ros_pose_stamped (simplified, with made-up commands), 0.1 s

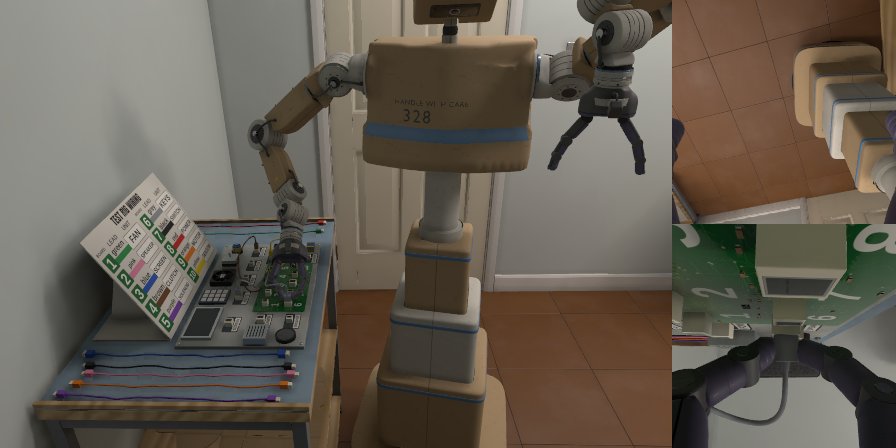R 364 -341 42, 82 19 -55, -22 98 1, 9, tips 0 -12 145, 0 14 146. L 359 304 416, 0 0 -100, 0 -100 0, 126, tips 0 75 146, 0 -74 147. Base. Camera 1364 98 772, -86 -26 -45, -27 96 -5
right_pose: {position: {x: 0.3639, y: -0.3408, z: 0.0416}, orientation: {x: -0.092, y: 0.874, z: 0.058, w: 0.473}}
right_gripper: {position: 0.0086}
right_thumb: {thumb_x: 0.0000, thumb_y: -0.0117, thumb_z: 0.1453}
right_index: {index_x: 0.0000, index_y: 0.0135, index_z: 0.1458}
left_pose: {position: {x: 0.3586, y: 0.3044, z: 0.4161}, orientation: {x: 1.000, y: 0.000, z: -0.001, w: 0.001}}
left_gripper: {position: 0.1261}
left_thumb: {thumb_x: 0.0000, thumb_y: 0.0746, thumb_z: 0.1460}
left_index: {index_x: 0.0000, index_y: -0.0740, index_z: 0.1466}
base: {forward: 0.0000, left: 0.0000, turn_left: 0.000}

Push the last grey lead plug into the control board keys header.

right_pose: {position: {x: 0.3632, y: -0.3407, z: 0.0374}, orientation: {x: -0.093, y: 0.878, z: 0.057, w: 0.466}}
right_gripper: {position: 0.0000}
right_thumb: {thumb_x: 0.0000, thumb_y: 0.0184, thumb_z: 0.1271}
right_index: {index_x: 0.0000, index_y: -0.0294, index_z: 0.1160}
left_pose: {position: {x: 0.3598, y: 0.3040, z: 0.4159}, orientation: {x: 1.000, y: 0.000, z: -0.001, w: 0.000}}
